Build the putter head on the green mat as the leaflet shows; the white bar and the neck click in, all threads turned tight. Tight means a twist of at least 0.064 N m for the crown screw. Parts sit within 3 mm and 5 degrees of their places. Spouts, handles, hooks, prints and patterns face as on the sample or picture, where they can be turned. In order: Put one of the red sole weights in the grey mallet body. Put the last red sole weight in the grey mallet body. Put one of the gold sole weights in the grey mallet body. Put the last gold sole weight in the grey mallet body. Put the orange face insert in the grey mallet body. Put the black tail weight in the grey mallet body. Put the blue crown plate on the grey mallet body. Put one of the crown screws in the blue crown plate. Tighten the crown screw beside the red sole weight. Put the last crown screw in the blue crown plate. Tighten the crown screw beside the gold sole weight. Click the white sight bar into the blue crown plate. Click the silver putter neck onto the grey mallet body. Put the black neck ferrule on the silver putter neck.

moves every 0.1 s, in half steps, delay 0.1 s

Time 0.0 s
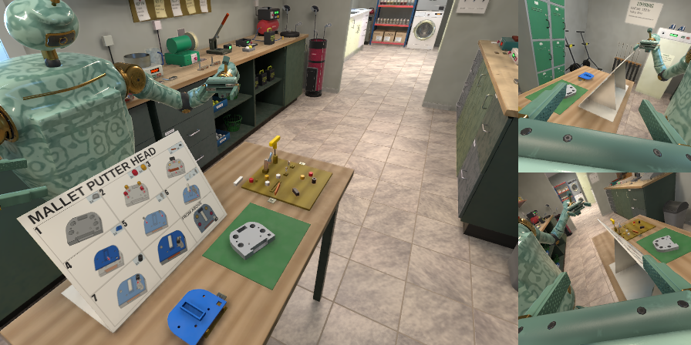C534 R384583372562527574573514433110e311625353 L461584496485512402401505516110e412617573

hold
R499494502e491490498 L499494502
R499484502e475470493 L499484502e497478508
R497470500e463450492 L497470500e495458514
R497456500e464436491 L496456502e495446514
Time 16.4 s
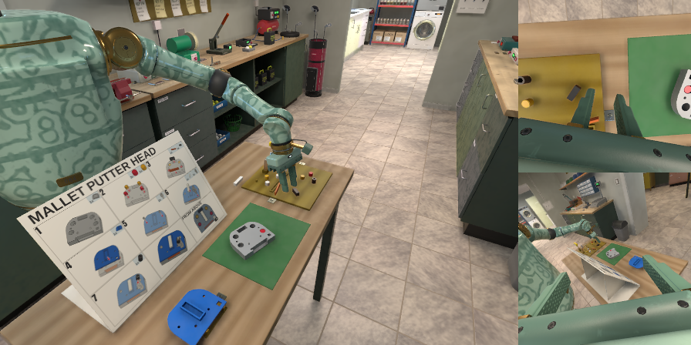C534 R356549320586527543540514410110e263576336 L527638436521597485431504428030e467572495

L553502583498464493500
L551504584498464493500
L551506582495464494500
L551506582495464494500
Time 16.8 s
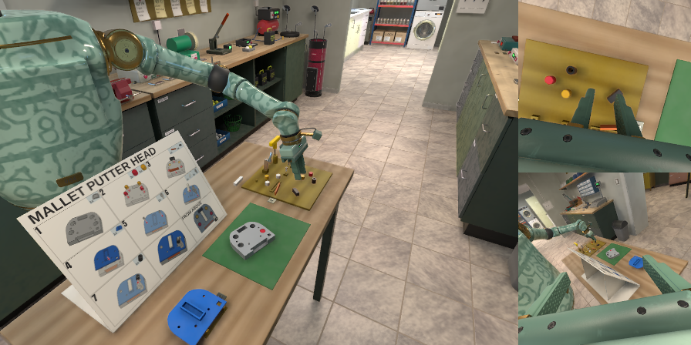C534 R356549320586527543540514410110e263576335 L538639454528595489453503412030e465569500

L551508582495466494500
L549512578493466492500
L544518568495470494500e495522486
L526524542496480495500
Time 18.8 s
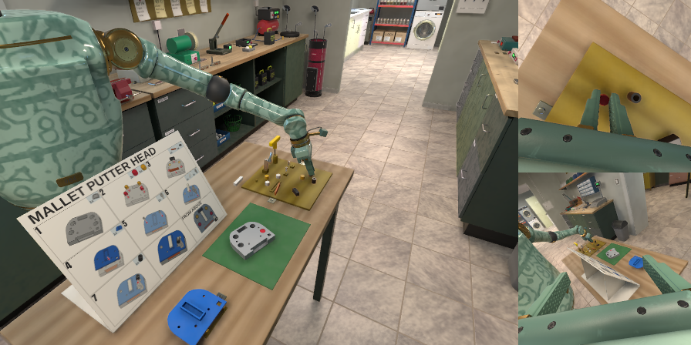C534 R356549320586527543540514410110e263576335 L551651474537593493482499402015e464577495

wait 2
L500484500
L498470496
L482460474500502500500
L462460448500506500500
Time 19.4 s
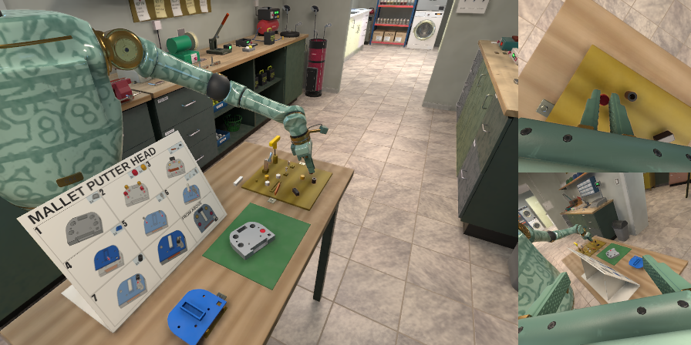C534 R356549320586527543540514410110e263576335 L551647473537593493482499402015e464575497

L447466427502508501500
L440474417500508503500e495490516
L437480412499508502500e496498509
L437480412499508502500e499500502
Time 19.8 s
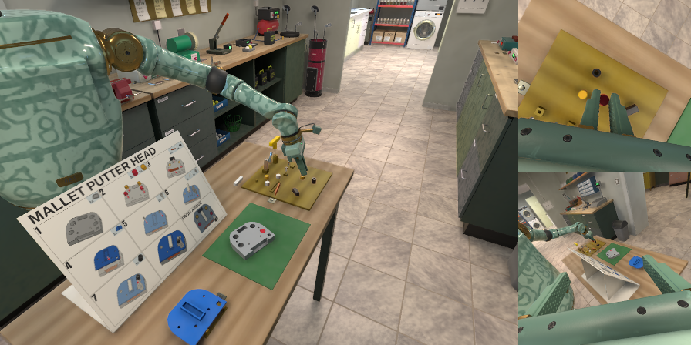C534 R356549320586527543540514410110e263576335 L540640458536593491476500403015e462571503

L437482412500510500500e502506491
L436482409500510500500
L436488409499508502500
L436490409499508502500e510514470
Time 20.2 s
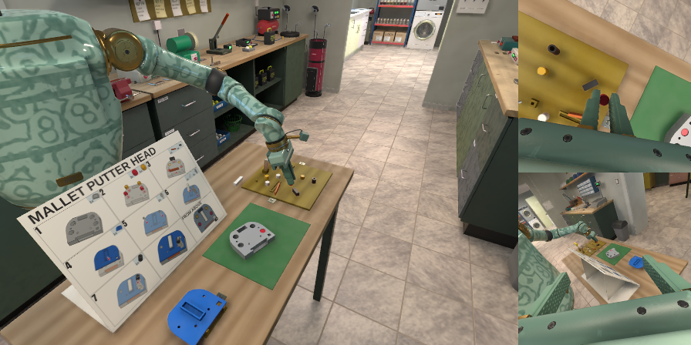C534 R356549320586527543540514410110e263575336 L526637439536593489470500405015e462572502

L436494409497510500500e514512465
L438498410497510500500e517508461
L435504410500510500500e519510452
L435506410500508500500e520510445
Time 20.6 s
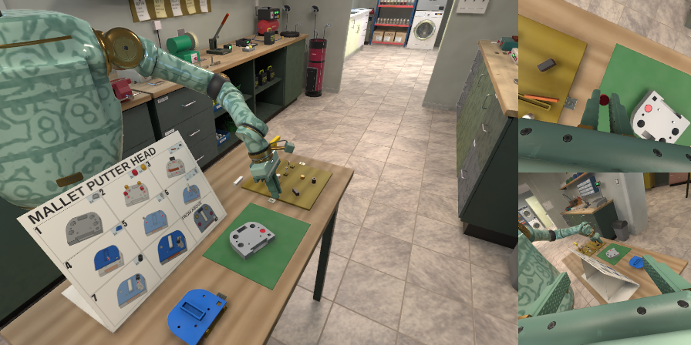C534 R356549320586527543540514410110e263576336 L513636420535593486464500407015e465575495

L435508410499508502500e523502440
L437510412499510502500e528488433
L437512412500510500500e529482426
L439514416500508500500e524486423
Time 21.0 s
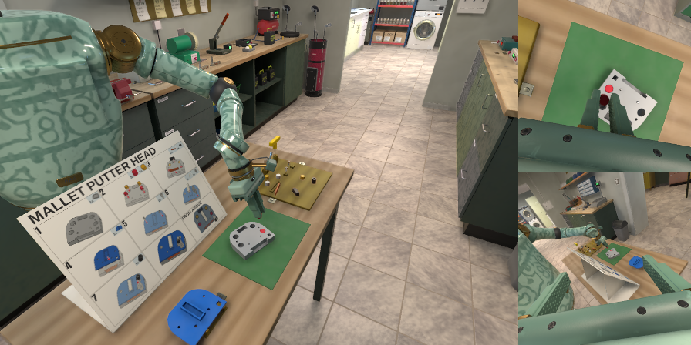C534 R356549320586527543540514410110e263576335 L500638401534593484458500409015e470575482

L444518425500508500500e514492425
L453522436500508500500e507498435
L471526463e501502458
L487528488e498508483
